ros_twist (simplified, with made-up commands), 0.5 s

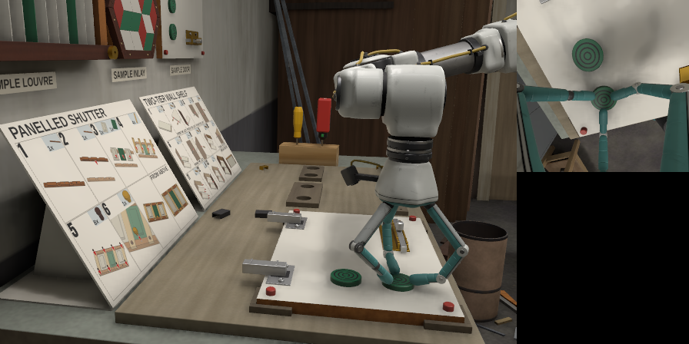R 539 50 20, 1 1 -100, -98 -20 -1, 29, tips 0 -21 164, 18 11 165, -18 11 165. Base. Camera 955 596 360, -33 -91 -23, -94 34 1

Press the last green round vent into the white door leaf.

twist: {linear: {x: 0.002, y: 0.000, z: 0.049}, angular: {x: 0.00, y: 0.00, z: 0.00}}
gripper: {position: 0.025}
thumb: {thumb_x: 0.000, thumb_y: 0.000, thumb_z: 0.000}
index: {index_x: 0.000, index_y: 0.000, index_z: 0.000}
middle: {middle_x: 0.000, middle_y: 0.000, middle_z: 0.000}
cmd_vel: {linear: {x: -0.001, y: 0.000}, angular: {z: 0.000}}
